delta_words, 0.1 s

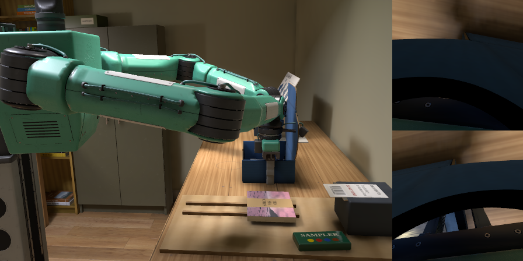R 206 377 1040, 0 100 -1, -13 -1 -99, 40. L 238 377 1257, 1 100 1, -13 2 -99, 41. Base. Camera 392, -1 21 98, 100 3 0

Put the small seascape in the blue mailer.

R left 2 up 10 near 4 tipaway 1 open 3 L up 10 away 3 tipnear 1 open 3 B500500500
